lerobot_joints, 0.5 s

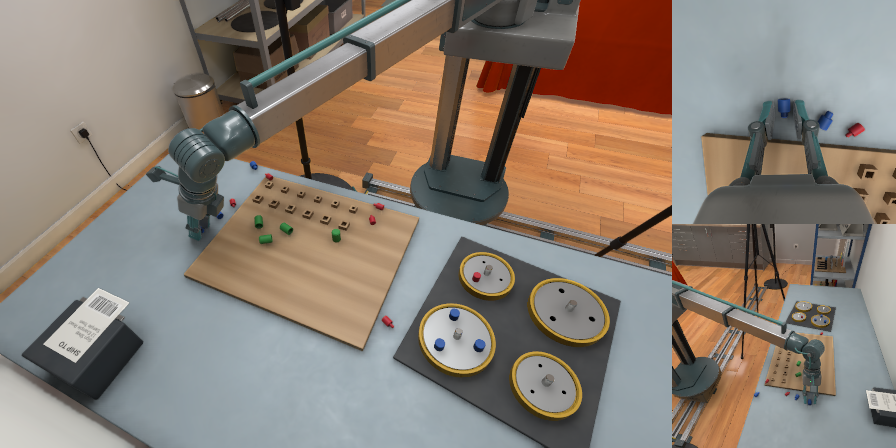R joints 21 88 279 282 -18 -79 -116, 1013 -442 18, 4 -34 -94, -99 -12 0, 25. Torso joints 628. Base. Camera 1369 97 633, -58 -32 -75, -41 91 -7
{"j1.pos": 20.9, "j2.pos": 88.0, "j3.pos": 279.5, "j4.pos": 282.1, "j5.pos": -18.2, "j6.pos": -78.8, "j7.pos": -115.7, "grip.pos": 26, "t1.pos": 627.9, "forward.pos": 0.0, "left.pos": 0.0, "turn_left.pos": 0.0}

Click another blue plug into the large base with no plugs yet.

{"j1.pos": 20.9, "j2.pos": 88.0, "j3.pos": 279.5, "j4.pos": 282.1, "j5.pos": -18.2, "j6.pos": -78.8, "j7.pos": -115.7, "grip.pos": 0, "t1.pos": 627.8, "forward.pos": 0.0, "left.pos": 0.2, "turn_left.pos": 0.0}
